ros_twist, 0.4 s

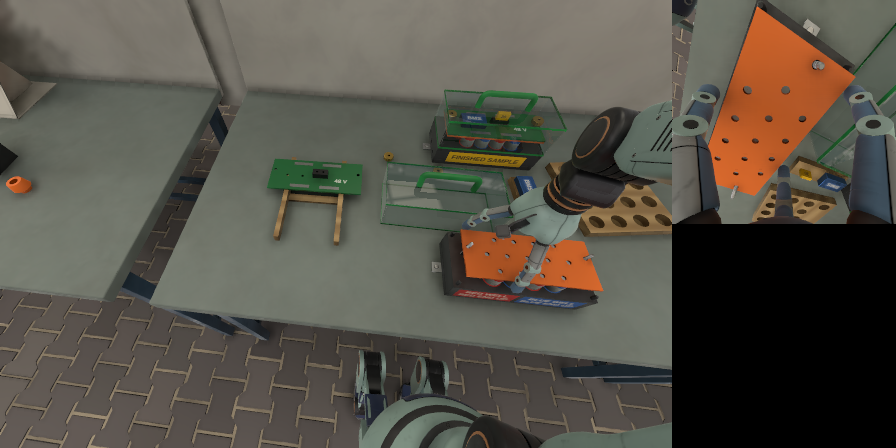R 313 -87 945, -1 0 -100, 100 0 -1, 142, tips 0 -84 146, 70 40 147, -69 40 147. Base. Camera 45 218 1417, 50 6 -86, 12 -99 0

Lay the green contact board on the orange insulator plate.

twist: {linear: {x: 0.018, y: 0.134, z: 0.054}, angular: {x: 0.02, y: 0.00, z: 0.02}}
gripper: {position: 0.142}
thumb: {thumb_x: 0.000, thumb_y: 0.003, thumb_z: 0.002}
index: {index_x: 0.002, index_y: 0.003, index_z: -0.001}
middle: {middle_x: 0.000, middle_y: 0.000, middle_z: 0.000}
cmd_vel: {linear: {x: 0.000, y: 0.000}, angular: {z: 0.000}}
